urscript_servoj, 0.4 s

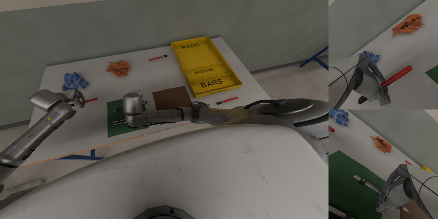R joints 29 11 -68 113 -7 -106 79, 476 41 861, 1 0 -100, 99 -10 1, 0, tips 18 42 122, 19 62 123, 7 48 68, -11 46 60. L joints 17 58 -38 114 26 -62 54, 593 357 862, 0 0 -100, -100 -1 0, 2, tips 18 -38 122, 19 -64 123, 7 -48 68, -11 -46 61. Torso joints 785. Base. Camera 114 -17 1463, 41 -14 -90, -31 -95 0
servoj([0.5007, 0.1895, -1.1852, 1.9728, -0.1268, -1.8490, 1.3861]) # right
rq_move(255) # right
set_thumb([0.018, 0.042, 0.122]) # right
set_index([0.019, 0.062, 0.123]) # right
set_middle([0.007, 0.048, 0.068]) # right
set_ring([-0.011, 0.046, 0.060]) # right
servoj([0.2985, 1.0065, -0.6648, 1.9866, 0.4501, -1.0850, 0.9369]) # left
rq_move(251) # left
set_thumb([0.018, -0.038, 0.122]) # left
set_index([0.019, -0.064, 0.123]) # left
set_middle([0.007, -0.048, 0.068]) # left
set_ring([-0.011, -0.046, 0.061]) # left
set_torso([0.785])
set_base([0.000, 0.000, 0.0000])

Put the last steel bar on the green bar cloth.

servoj([0.4837, 0.0436, -1.2775, 1.8887, -0.1976, -1.9060, 1.4412]) # right
set_thumb([0.018, 0.046, 0.120]) # right
set_index([0.020, 0.056, 0.121]) # right
set_middle([0.007, 0.048, 0.069]) # right
servoj([0.2988, 1.0055, -0.6655, 1.9862, 0.4494, -1.0854, 0.9370]) # left
rq_move(255) # left
set_thumb([0.017, -0.043, 0.120]) # left
set_index([0.020, -0.060, 0.121]) # left
set_ring([-0.011, -0.047, 0.061]) # left
set_base([0.000, 0.000, 0.0002])
